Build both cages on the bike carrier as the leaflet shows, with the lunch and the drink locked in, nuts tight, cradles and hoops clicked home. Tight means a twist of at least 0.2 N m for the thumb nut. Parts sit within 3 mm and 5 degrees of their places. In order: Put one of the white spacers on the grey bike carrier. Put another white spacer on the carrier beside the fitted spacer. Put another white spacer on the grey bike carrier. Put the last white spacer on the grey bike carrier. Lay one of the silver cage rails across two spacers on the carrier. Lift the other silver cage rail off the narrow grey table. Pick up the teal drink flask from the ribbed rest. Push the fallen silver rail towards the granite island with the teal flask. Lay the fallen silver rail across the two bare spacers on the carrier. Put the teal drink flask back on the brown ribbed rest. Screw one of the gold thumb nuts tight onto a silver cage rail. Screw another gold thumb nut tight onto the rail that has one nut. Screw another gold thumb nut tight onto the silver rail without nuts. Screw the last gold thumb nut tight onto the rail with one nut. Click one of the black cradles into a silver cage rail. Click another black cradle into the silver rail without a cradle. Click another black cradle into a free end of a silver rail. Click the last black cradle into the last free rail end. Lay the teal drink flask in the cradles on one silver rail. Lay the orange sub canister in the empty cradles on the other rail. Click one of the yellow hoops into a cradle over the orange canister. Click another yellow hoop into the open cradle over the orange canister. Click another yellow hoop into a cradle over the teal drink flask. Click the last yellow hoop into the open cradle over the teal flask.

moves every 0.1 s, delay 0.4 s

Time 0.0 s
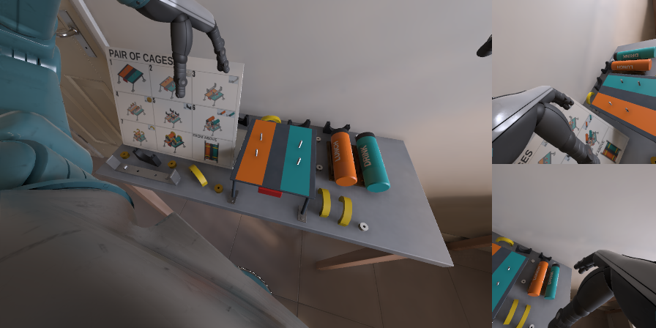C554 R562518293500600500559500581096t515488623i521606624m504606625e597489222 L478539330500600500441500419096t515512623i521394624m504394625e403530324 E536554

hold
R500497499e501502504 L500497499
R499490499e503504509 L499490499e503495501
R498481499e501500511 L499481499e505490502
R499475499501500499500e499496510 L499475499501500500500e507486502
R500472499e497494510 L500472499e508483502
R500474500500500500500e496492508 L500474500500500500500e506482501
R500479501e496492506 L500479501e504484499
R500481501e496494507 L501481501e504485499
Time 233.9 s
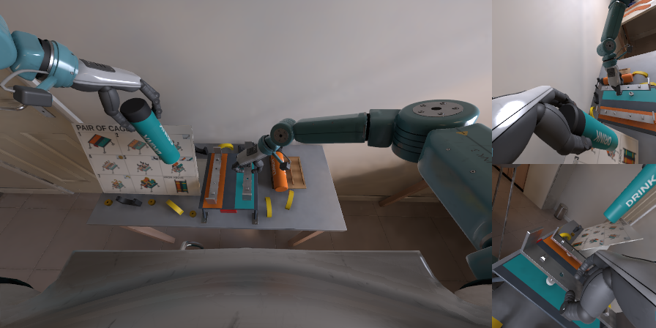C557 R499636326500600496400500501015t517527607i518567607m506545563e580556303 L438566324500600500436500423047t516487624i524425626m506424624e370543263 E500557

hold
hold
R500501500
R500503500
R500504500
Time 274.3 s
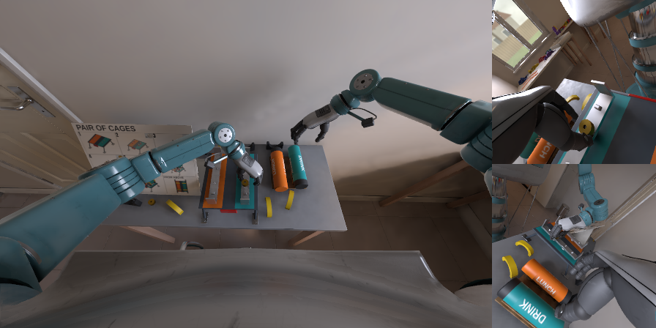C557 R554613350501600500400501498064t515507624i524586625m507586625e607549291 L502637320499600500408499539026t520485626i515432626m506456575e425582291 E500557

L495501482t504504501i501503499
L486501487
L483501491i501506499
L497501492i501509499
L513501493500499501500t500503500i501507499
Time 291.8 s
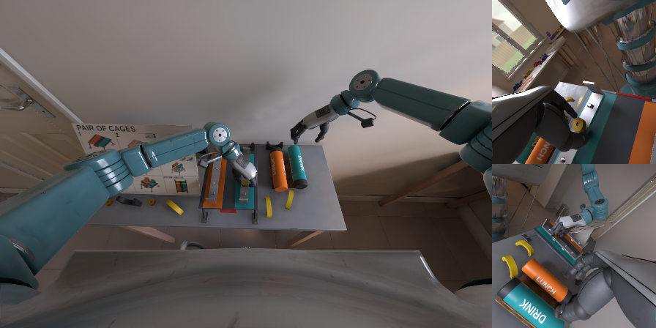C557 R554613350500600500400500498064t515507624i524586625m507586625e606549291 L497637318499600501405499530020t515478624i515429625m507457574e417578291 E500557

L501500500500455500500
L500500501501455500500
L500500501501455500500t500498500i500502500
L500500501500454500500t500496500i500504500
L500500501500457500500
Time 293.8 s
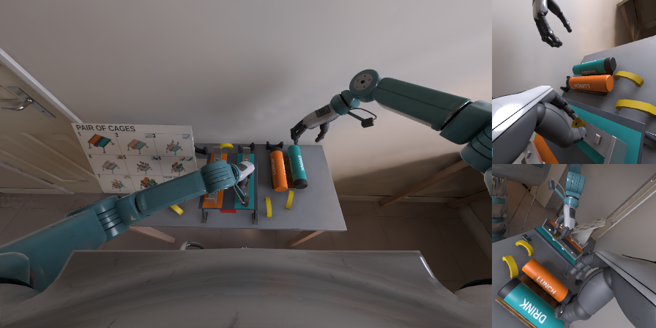C557 R554613350500600500400500498064t515507624i524586625m507586625e606549291 L498637318500600500442500418007t517469624i515437625m507457570e415594273 E500557

L499500502500520500500m500500497
L499500502500520500500
L499500502500520500500
L499500502500520501500m500499498
L499500502500520501500
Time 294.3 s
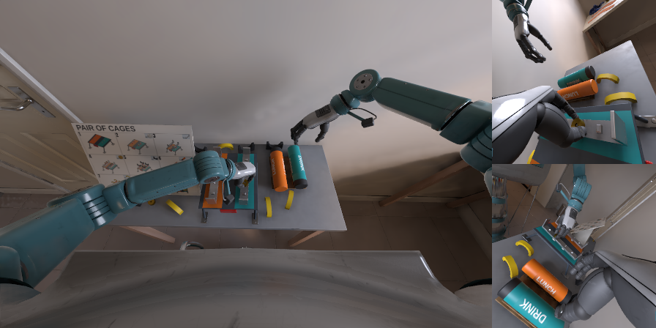C557 R554613350500600500400500498064t515507624i524586625m507586625e607549291 L498637318500600500417500444006t518468623i516437625m507456566e410588279 E500557

L499500502500520500500
L500500502500520500500
L500500502500520500500
L500499502500520500500t497470487
L500499502500521500500
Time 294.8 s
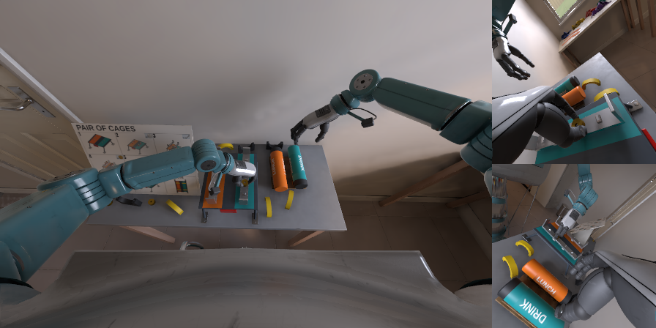C557 R554613350500600500400500498064t515507624i524586625m507586625e606549291 L498637318500600500403500477007t519468623i516437625m507456563e409581285 E500557

L500500501500521500500
L500500501500520500500
L500499502500520500500
L501499502500518500500t495471487i506532484
L501499502500513500500
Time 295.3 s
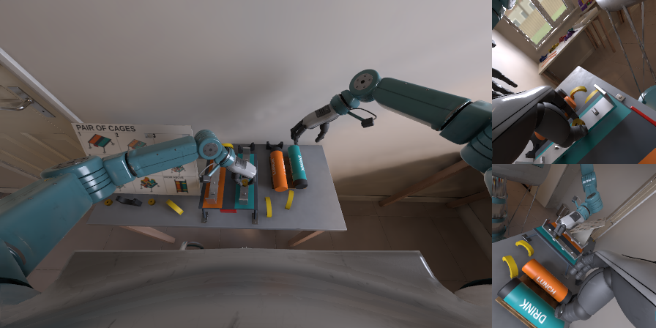C557 R554613350501600500400501498064t515507624i524586625m507586625e607549291 L498637318500600500401500514006t520468623i516437625m507455563e413578290 E500557

L501499502501509500500
L501499502501507500500
L501499502500507500500t492471487
L501499502500507500500
L501499502501507500500
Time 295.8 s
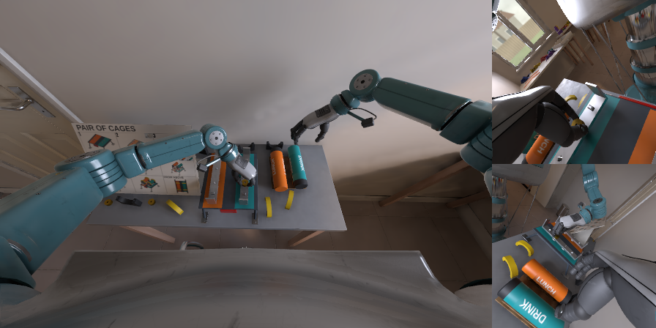C557 R554613350501600500400501498064t515507624i524586625m507586625e607549291 L497637318500600500408500539006t522467623i515438625m507455563e418577293 E500557

L501499502501508500500
L501499502500508500500t490471487
L501499503500507500500
L502499505501507500500t498473487i505527486
L504498508501507500500
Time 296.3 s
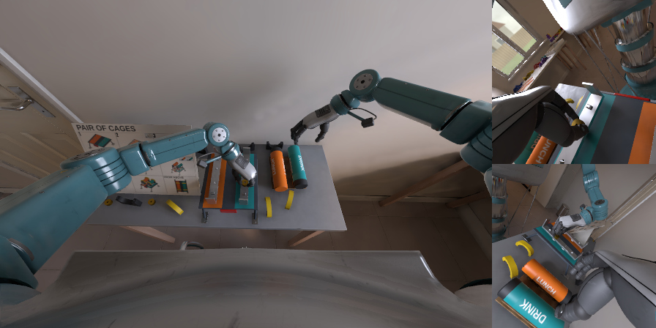C557 R554613350501600500400501498064t515507624i524586625m507586625e607549291 L497637317500600500413500550006t522467623i515438625m507456563e420576294 E500557

L504498508501509500500
L503498508502514499500t497476489i505526487
L502498509502518499500
L500498509501519500500t495488495i505524488
L500498509501520500500t495487494i505526487
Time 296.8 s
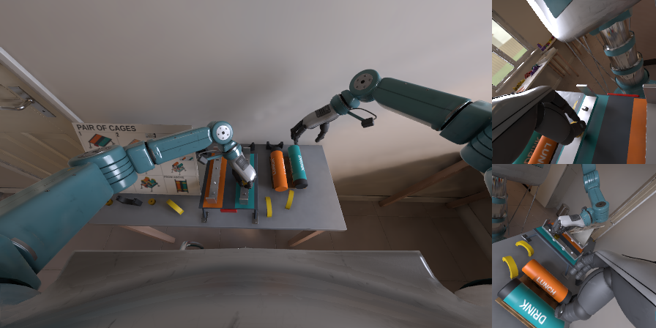C557 R554613350501600500400501498064t515507624i524586625m507586625e607549292 L497637316499600498421501562000t524454619i517446622m507456562e424576295 E500557

L500498509502520500500i505527486e521489508
L500498508502519500500t495487493i506528485e521489507
L499499508501519500500t495488493i506529484e522491506
L499499508501520500500
L499499508501520500500i506531483
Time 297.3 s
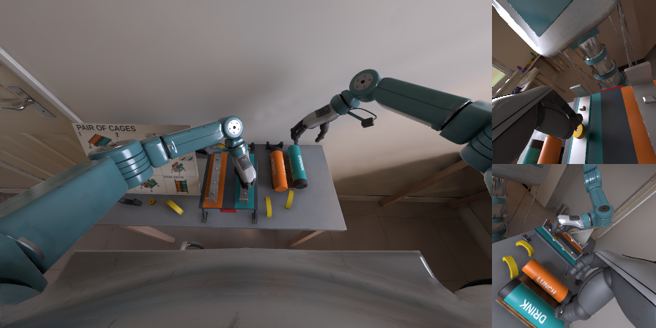C557 R554613350501600500400501498064t515507624i524586625m507586625e607549292 L498637316500600499448501585000t525446617i517446624m507456562e434573299 E500557

L499499507501516500500t494489494
hold
L498500507i507532482
Lt494489493
L500501501500500500500
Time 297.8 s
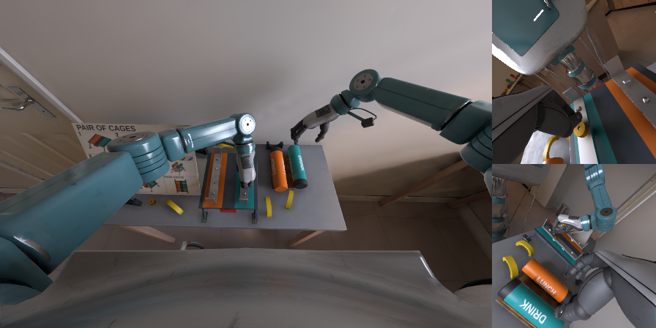C557 R554613350500600500400500498064t515507624i524586625m507586625e606549292 L498637317501600499480501598000t526444616i516445624m507456562e445570300 E500557

hold
Lt495489492i506529483
Li505528484
Lt495488491
L500500501500500500500t494493494i503523488m500499498
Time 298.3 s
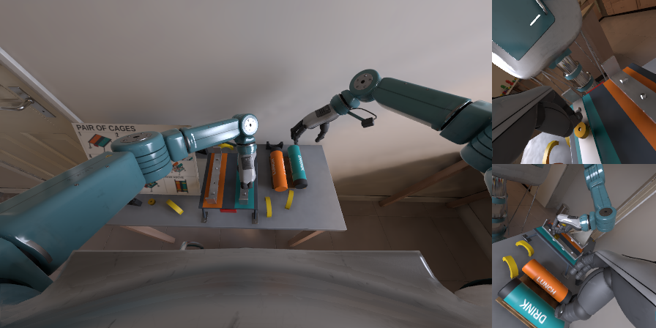C557 R554613350500600500400500498064t515507624i524586625m507586625e607549291 L498637315501600498482502598000t526445617i517448624m507456562e445570300 E500557

Lt493500498i501516493
Lt492506501i499508498m500499497
Lt489512503i494500501
Lt486511503i490493502m500500501
Lt490512503m500501504
Lm499501506
L503500503m499501505
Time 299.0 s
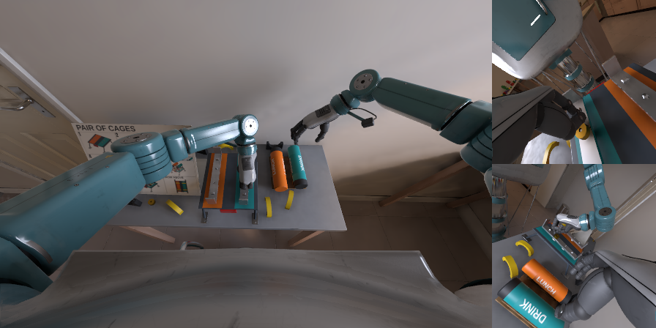C557 R554613350500600500400500498064t515507624i524586625m507586625e607549291 L498637315501600498482502598000t530452617i522450624m507454560e445571300 E500557

L503500504t495511504i497494502m500500502
L502499506t494517505i497488503m500500502
L502499507t493523505i496480504m500502505
L501501505501500500500t492524506i497483502
Lt491526507m500501505
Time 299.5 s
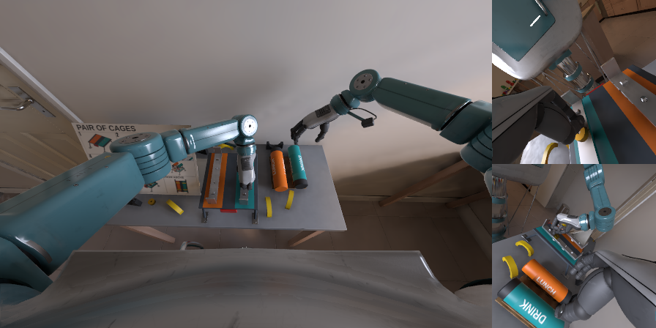C557 R554613350501600500400501498064t515507624i524586625m507586625e607549291 L498637315500600497481503598000t526453616i517449625m506456565e445571300 E500557

Lt488529508m500501503
Lt488526507m500500502
Lt487526507m500500502
Lt487524506
Lt487521505m500499501
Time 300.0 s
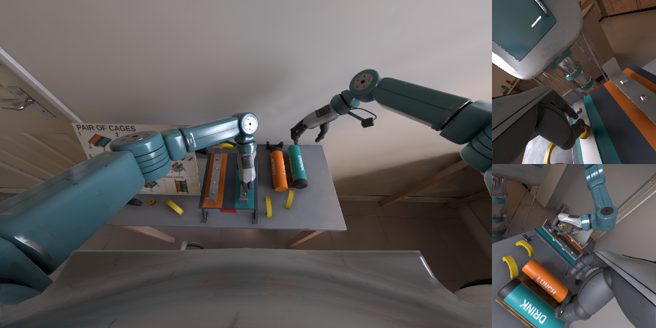C557 R554613350500600500400500498064t515507624i524586625m507586625e607549292 L498635316501600498481502598004t522463617i514430629m506457571e445570300 E500557

Lm500499501
hold
Lt488519502i499497499
Lt488520502
Lt488521502
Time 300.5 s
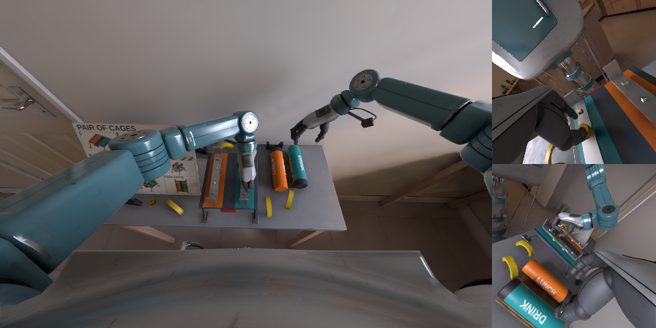C557 R554613350501600500400501498064t515507624i524586625m507586625e607549292 L498634316500600499481501598012t517470622i514429629m506457573e444569301 E500557

Lt487522502
Lt487523502
Lt487524501
Lt487525501
Lt486526501
Lt486527500
Lt486529500
Lt486529499
Lt501503500
Lt509485501i499496499
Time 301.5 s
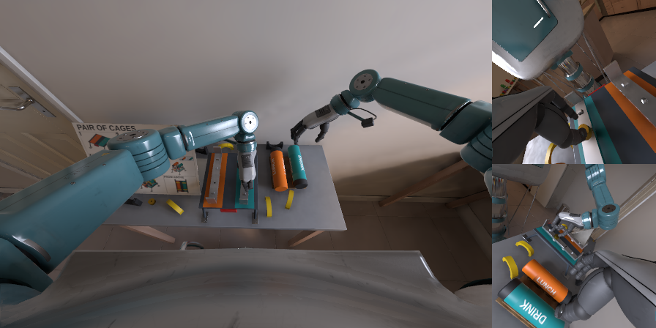C557 R554613350501600500400501498064t515507624i524586625m507586625e607549292 L498634316500600499481501598013t516472624i514431629m506457574e444569301 E500557

Lt511481501i500495497
Lt508486499i500493495
Lt504492499i500490495
Li500492498
L500500501501497500500i499500503
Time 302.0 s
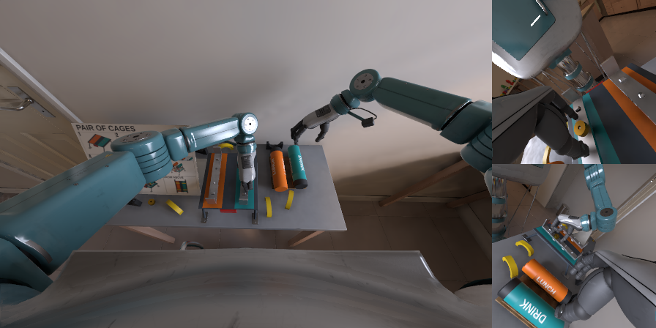C557 R554613350500600500400500498064t515507624i524586625m507586625e607549291 L498636316501600498481502598026t511485625i514430629m506457574e445570300 E500557

L499500505501491501500t502497500i500505503
L498500506501481501500i500507502
L498501504501469501500t501499500i501506500
L499501502501460500500t500496500i501513500
L499501501501457500500i500514500e455509490
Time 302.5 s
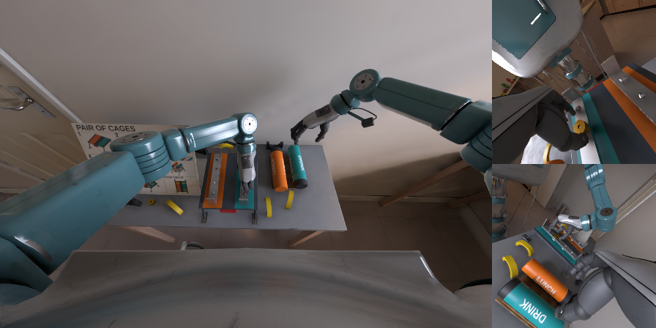C557 R554613350500600500400500498064t515507624i524586625m507586625e607549291 L498636317500600499476501597023t515478624i513422627m506457574e444570300 E500557

L500500500500465499500i500507499
L500500500500482499500t500496500i500503499
hold
Lt499496500
Lt499500500i500507499
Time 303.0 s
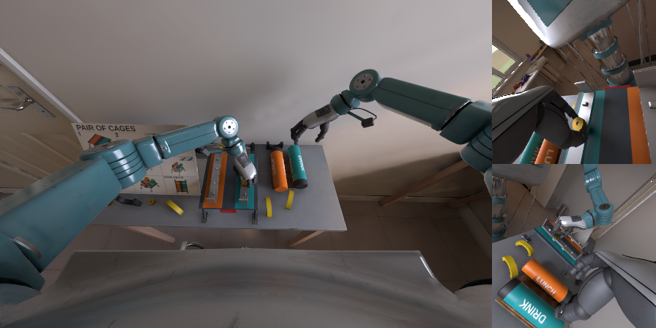C557 R554613350500600500400500498064t515507624i524586625m507586625e607549291 L498637318499600500422499563013t516473624i514434628m506457574e425575296 E500557

L500500500500503500500t500492498i502516496m500500499
L500500499500508500500t502480493i505528490m500500497
L500501499500513500500t503468486i507537482
L499501499500515500500t503466485i508539480m500500497
L499500499500516501500m500500497
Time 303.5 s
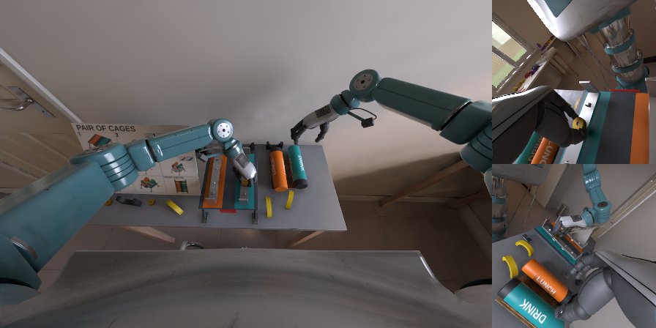C557 R554613350500600500400500498064t515507624i524586625m507586625e607549291 L498636318500600500420500561010t516471625i515435627m506456574e424575296 E500557

L498500498500516501500t498467485m500500497
L499500499500499500500i508539479m500500497
L499500499m500500497
hold
Lt495468485m500500497
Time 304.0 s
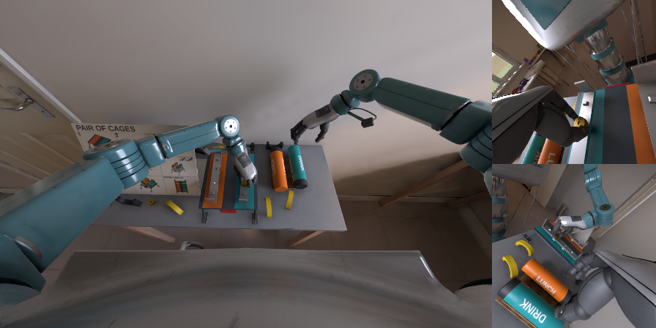C557 R554613350500600500400500498064t515507624i524586625m507586625e606549291 L498637319501600501438500578008t523470624i515436627m507456570e431574297 E500557

hold
Li508539479m500500497
L498500498500505501500
L497500497500511501500
L497500496500514501500t494467486m500499498
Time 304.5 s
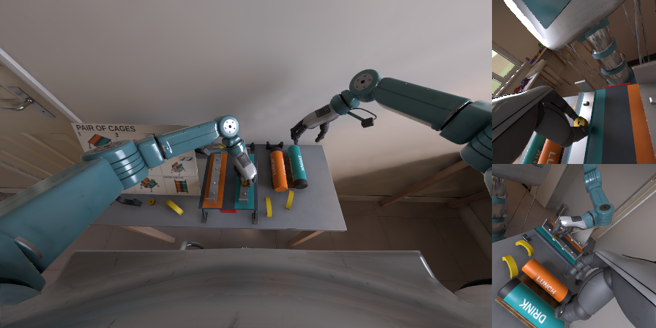C557 R554613350500600500400500498064t515507624i524586625m507586625e606549291 L498637319501600501432500574009t521470624i515437627m507456566e429574297 E500557

L496500496500515501500
L495500496499511502500
L494500496499506502500
Lt505468486i508538480
hold
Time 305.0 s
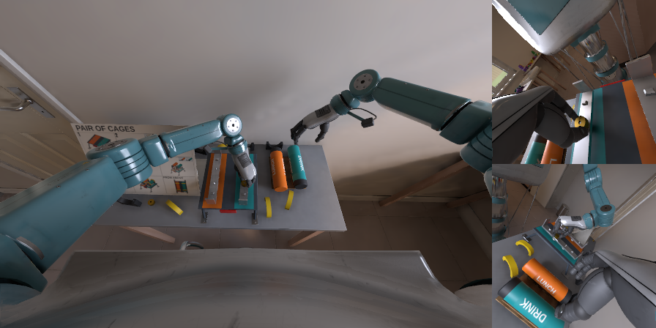C557 R554613350500600500400500498064t515507624i524586625m507586625e606549291 L498637318502600501445500583008t514469624i515438627m507455563e433573297 E500557

L499500499500500500500
hold
hold
hold
L500500500500500500500
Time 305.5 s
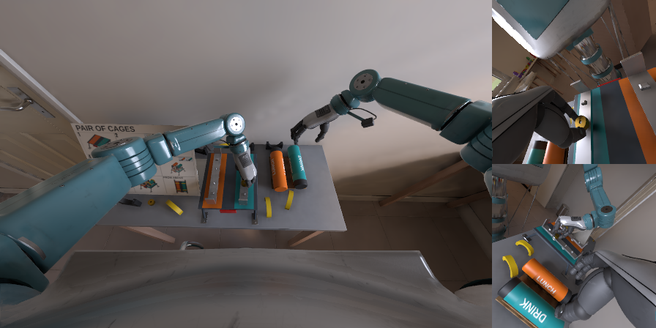C557 R554613350500600500400500498064t515507624i524586625m507586625e606549291 L499637319503600501447501585007t516469624i515439626m507455562e434573298 E500557

hold
L499500499
hold
hold
L500500500500500500500t501468485i507534482
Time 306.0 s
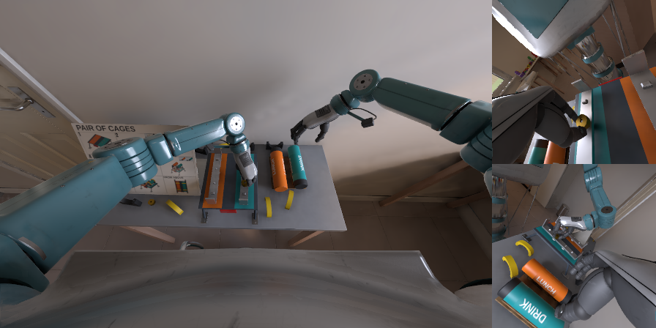C557 R554613350500600500400500498064t515507624i524586625m507586625e606549291 L500637319504600502447501584006t518469624i516441626m507455562e435573298 E500557

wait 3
L498500498t499479492i504524490
L495499496499502502500t500495499i501506499
L492499494499503504500t500501500i499500500
L492500494t500501500i499500500
Lt501500499i500499499
Lt502500499i500500499
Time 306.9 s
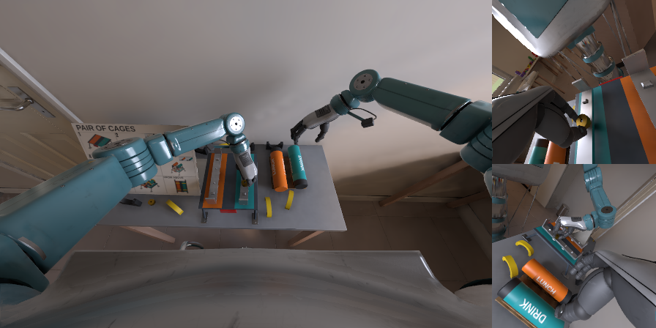C557 R554613350500600500400500498064t515507624i524586625m507586625e606549291 L499636319504600501447501585007t518469624i517439626m507455562e435573298 E500557

L499500500t502504499i500494498m500500502
Lt501507500i500491498m500501507
Lt499507501m500501505
Lt498503501i500496500m500500506
Lt498499501i500500501m499500506
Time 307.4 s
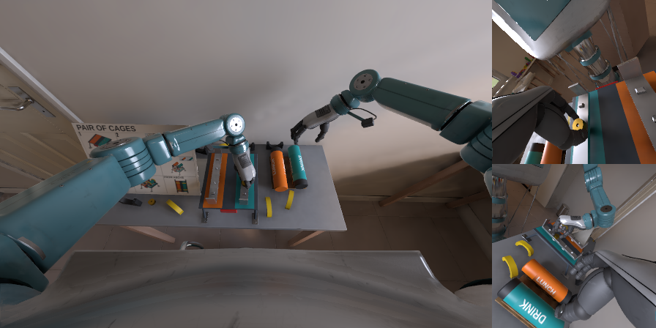C557 R554613350500600500400500498064t515507624i524586625m507586625e606549291 L497636318501600501449500586014t517474624i515435626m507455562e434573298 E500557

hold
Lm500501504
Li500501500m500500502
hold
L498498500t500503500i500497500
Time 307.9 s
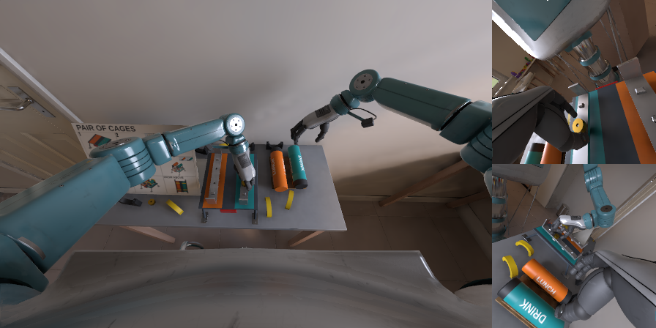C557 R554613350500600500400500498064t515507624i524586625m507586625e606549291 L497636318501600501449500586021t516478625i515428625m506456572e434573298 E500557

L489490501500499500500
L478484503500498500500
L462485504500496500500
L451489504499495500500
L446494503499495500500
L446499502500495500500e456493486
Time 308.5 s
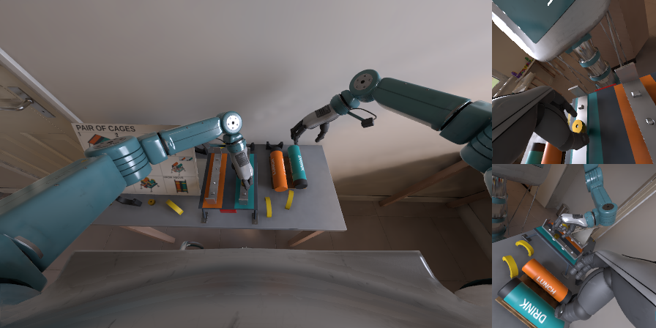C557 R554613350500600500400500498064t515507624i524586625m507586625e606549291 L493633318501600501447499585024t515480625i515426625m506456574e428572298 E500557

L446504500500495501500
L446507498499494501500
L446510496499494500500
L447512495500495500500
L448514494500495500500
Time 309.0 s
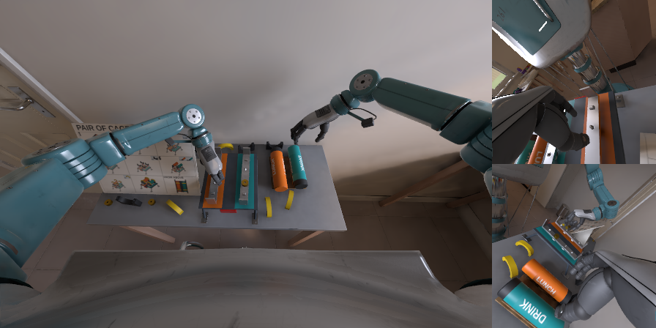C557 R554613350500600500400500498064t515507624i524586625m507586625e607549291 L465630319500600501439499580025t515480625i515425625m506456574e405569291 E500557

L448516493499494501500
L449519492499494501500e478495480
L450520491500495500500
L451521490500495500500
L452522489500495501500
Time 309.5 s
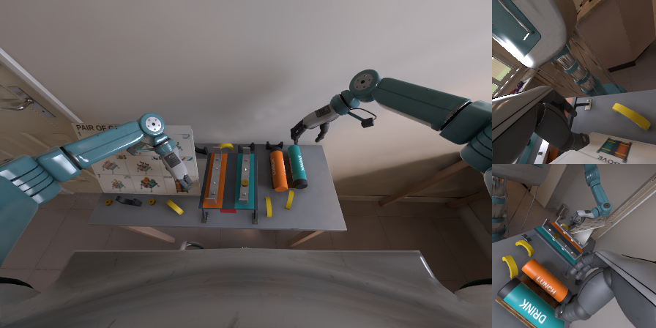C557 R554613350500600500400500498064t515507624i524586625m507586625e607549291 L436637316500600500431500573025t515480625i515425625m506456574e389568279 E500557

L453523489500495501500
L457523490500495500500
L468522492500496500500
L480517494
L491509498500499501500
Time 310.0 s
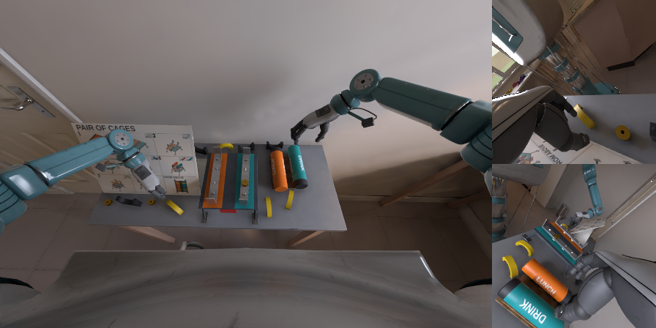C557 R554613350500600500400500498064t515507624i524586625m507586625e607549291 L410648311500600500424500566025t515480625i515425625m506456574e381568269 E500557

L498502500
hold
hold
L501509500
L501517500t500497500i500503500
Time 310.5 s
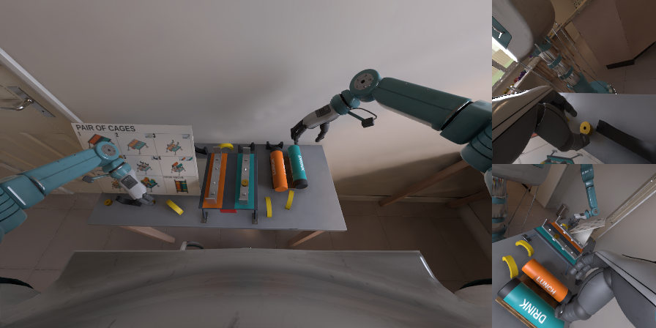C557 R554613350500600500400500498064t515507624i524586625m507586625e607549291 L400655308500600500422500562025t515480625i515425625m506456574e382570268 E500557

L501517500t500495499
L500512500t500491499i500507499m500500498
L500507499t500498500i500501500m500501500
Lt500502500m500500501
hold
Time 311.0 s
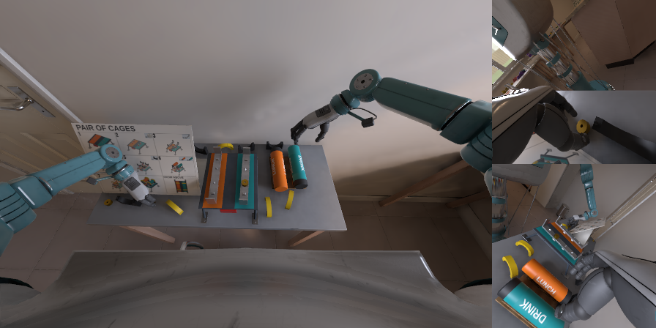C557 R554613350500600500400500498064t515507624i524586625m507586625e607549291 L401660308500600500422500562022t515478625i516427626m506456574e385573269 E500557

Lt500498500i500502500
Lt500496500i500505500
hold
Lt500496500i500505500
Lt500496500i500505500
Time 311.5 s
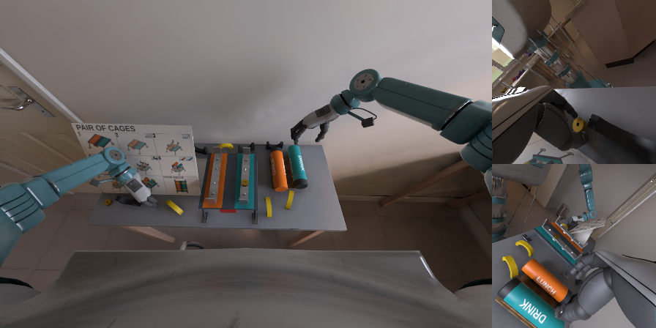C557 R554613350500600500400500498064t515507624i524586625m507586625e607549291 L401662308500600500422500562019t515477624i516429625m506456574e385574270 E500557

Lt500496500i500505500
Lt500499499i500502499
Lt500495499i500506498m500500498
Lt500490497i501510497m500500497
Lt500488497i501511497
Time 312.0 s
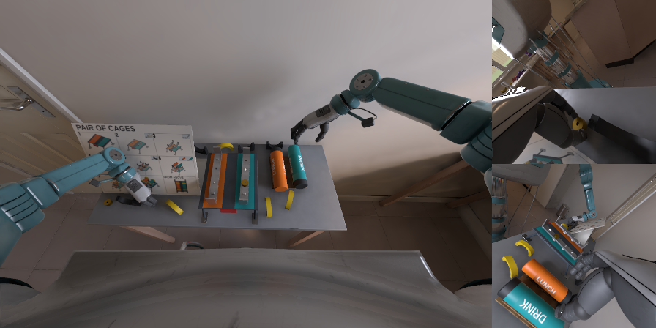C557 R554613350500600500400500498064t515507624i524586625m507586625e607549291 L401662308500600500422500562012t515472625i516434626m506456574e385574270 E500557

Li502511497m500500497
Lm500500497
Lt501489497m500500497
Lm500500497
hold
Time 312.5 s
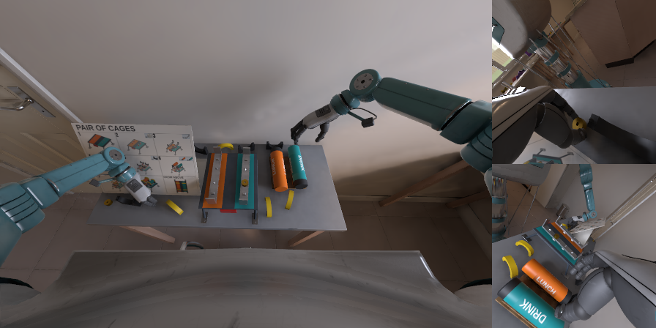C557 R554613350500600500400500498064t515507624i524586625m507586625e607549291 L401662308500600500422500562010t515471624i515436625m506456572e385574270 E500557

L500498501m500500497
L504489502500498500500
L510478503500496500500m500500497e488486495
L521470506500495500500e487483495
L531466508500493500500m500500497e489485497
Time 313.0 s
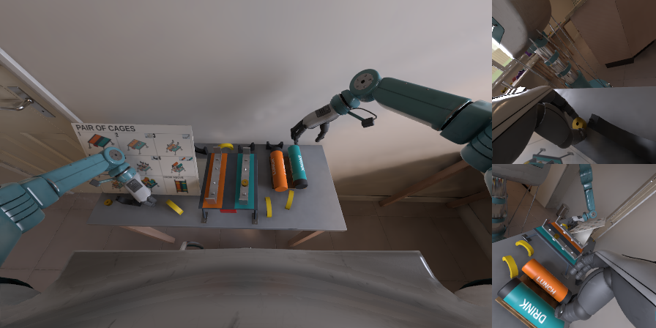C557 R554613350500600500400500498064t515507624i524586625m507586625e607549291 L401662308500600500422500562010t515471624i516436625m506456567e385574270 E500557

L539468509500493500500e494489500
L543471510500493499500e498493503
L546475510500493499500e502497507
L547478509500493499500e505499509
L548480509500493500500
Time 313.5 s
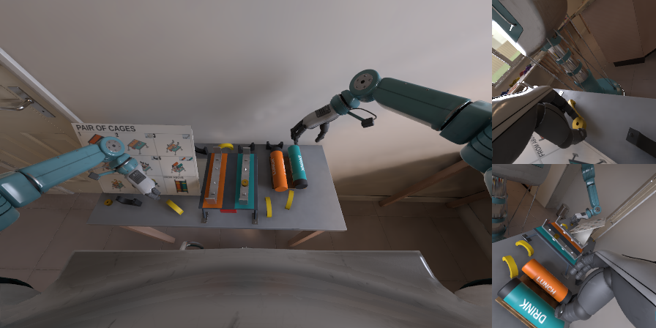C557 R554613350500600500400500498064t515507624i524586625m507586625e607549291 L413647311499600500416499554010t516470624i516436625m506456563e380567268 E500557

L548482510500493500500
L549485510500493499500
L550486510500494499500
L550488510500494500500
L551490511500493500500e523504521
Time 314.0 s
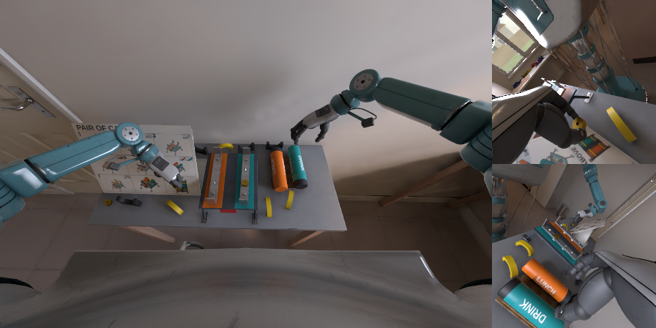C557 R554613350500600500400500498064t515507624i524586625m507586625e607549291 L438636317499600500410499543010t516470624i516436625m506456563e383566273 E500557

L551493512500493499500e526503522
L550495513500493499500
L550497514500493500500
L550498515500493500500
L549502516501493499500
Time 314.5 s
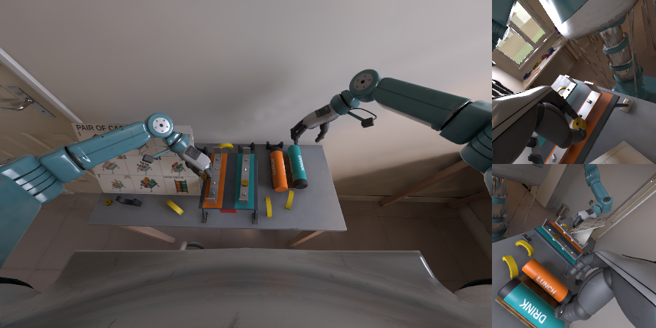C557 R554613350501600500400501498064t515507624i524586625m507586625e607549291 L466630323500600500405500532010t516470624i516436625m506456563e395569284 E500557

L546505516501493499500
L535508514500494500500
L523510510500495500500
L511507505
hold
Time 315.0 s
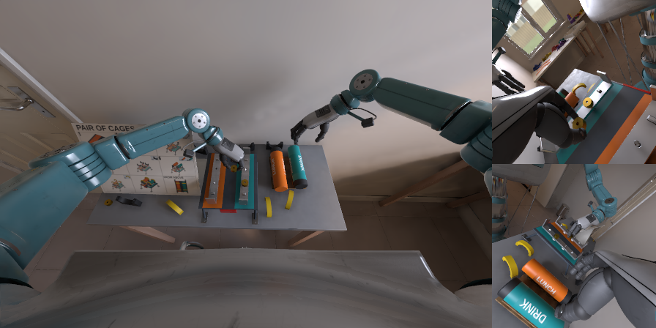C557 R554613350501600500400501498064t515507624i524586625m507586625e607549291 L492630331500600500402500519010t516470624i516436625m506456563e415572294 E500557

hold
hold
hold
L499502501501500500500
L498504501
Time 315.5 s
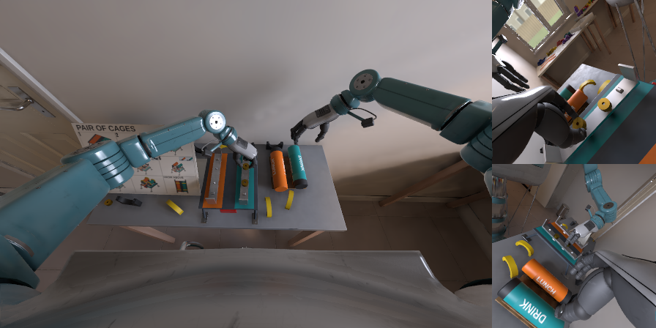C557 R554613350500600500400500498064t515507624i524586625m507586625e607549291 L498633334500600500401500515010t516470624i516436625m506456563e421574295 E500557

L499504501501500500500
L500503500
L500503500
L500503500
L500504500
L500504500
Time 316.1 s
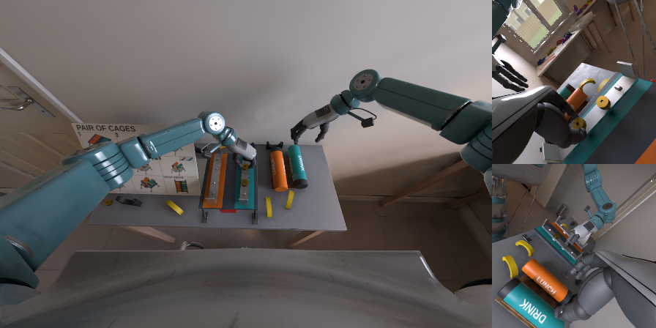C557 R554613350500600500400500498064t515507624i524586625m507586625e607549291 L498634334500600501401500515010t516470624i516436625m506456563e421574295 E500557

L500503500
hold
hold
L500501500t500495499i500506499
L500500499t500501500i500501500
